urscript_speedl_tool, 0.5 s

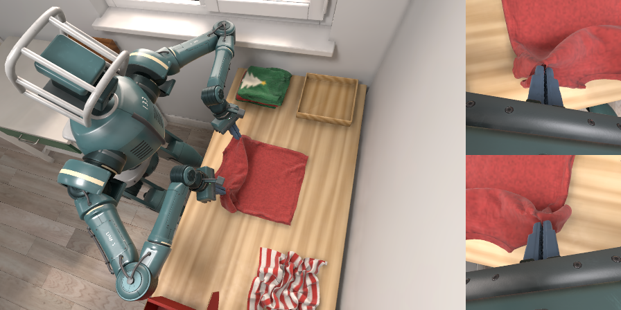R -172 913 295, 39 92 4, 9 1 -100, 3. L -114 907 516, 28 93 -24, -65 0 -76, 2. Base. Camera 1045, -13 89 43, 99 14 0

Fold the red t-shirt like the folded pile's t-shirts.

speedl(in_tool([-0.133, -0.036, 0.106, 0.11, -0.24, -0.01]), a=5) # right
rq_move(252) # right
speedl(in_tool([-0.131, 0.035, 0.104, -0.12, -0.25, 0.03]), a=5) # left
rq_move(255) # left
set_base([0.000, 0.000, 0.000])
